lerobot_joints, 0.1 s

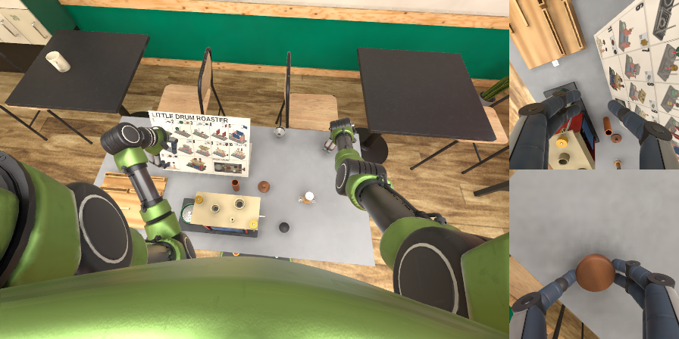R joints 7 34 31 -29 -31 -137, 677 -322 26, 0 0 -100, -87 50 0, 47, tips 0 -32 145, 12 33 146, -12 33 147. L joints 31 -5 123 32 -92 134, 428 360 243, 0 0 -100, 91 -40 0, 38, tips 0 28 145, 12 -27 146, -12 -27 146. Torso joints 782. Base. Camera 94 6 957, 40 4 -91, 10 -100 0
{"right_j1.pos": 7.2, "right_j2.pos": 34.3, "right_j3.pos": 31.0, "right_j4.pos": -28.7, "right_j5.pos": -30.7, "right_j6.pos": -137.0, "right_grip.pos": 38, "right_thumb_x.pos": 0.0, "right_thumb_y.pos": -31.6, "right_thumb_z.pos": 144.5, "right_index_x.pos": 11.5, "right_index_y.pos": 32.6, "right_index_z.pos": 146.3, "right_middle_x.pos": -11.5, "right_middle_y.pos": 33.0, "right_middle_z.pos": 146.5, "left_j1.pos": 31.0, "left_j2.pos": -4.8, "left_j3.pos": 122.9, "left_j4.pos": 31.8, "left_j5.pos": -91.8, "left_j6.pos": 133.8, "left_grip.pos": 30, "left_thumb_x.pos": 0.0, "left_thumb_y.pos": 28.3, "left_thumb_z.pos": 145.1, "left_index_x.pos": 11.5, "left_index_y.pos": -27.1, "left_index_z.pos": 146.4, "left_middle_x.pos": -11.5, "left_middle_y.pos": -26.5, "left_middle_z.pos": 146.4, "t1.pos": 782.3, "forward.pos": 0.0, "left.pos": 0.0, "turn_left.pos": 0.0}

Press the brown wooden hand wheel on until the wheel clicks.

{"right_j1.pos": 6.6, "right_j2.pos": 29.0, "right_j3.pos": 46.4, "right_j4.pos": -23.2, "right_j5.pos": -42.0, "right_j6.pos": -142.8, "right_grip.pos": 26, "right_thumb_x.pos": 0.0, "right_thumb_y.pos": -8.0, "right_thumb_z.pos": 137.0, "right_index_x.pos": 11.5, "right_index_y.pos": 11.6, "right_index_z.pos": 141.4, "right_middle_x.pos": -11.5, "right_middle_y.pos": 12.5, "right_middle_z.pos": 141.6, "left_j1.pos": 31.0, "left_j2.pos": -4.8, "left_j3.pos": 123.0, "left_j4.pos": 31.9, "left_j5.pos": -91.8, "left_j6.pos": 133.8, "left_grip.pos": 30, "left_thumb_x.pos": 0.0, "left_thumb_y.pos": 28.2, "left_thumb_z.pos": 145.4, "left_index_x.pos": 11.5, "left_index_y.pos": -27.2, "left_index_z.pos": 146.3, "left_middle_x.pos": -11.5, "left_middle_y.pos": -26.6, "left_middle_z.pos": 146.4, "t1.pos": 782.3, "forward.pos": 0.1, "left.pos": 0.1, "turn_left.pos": 0.0}
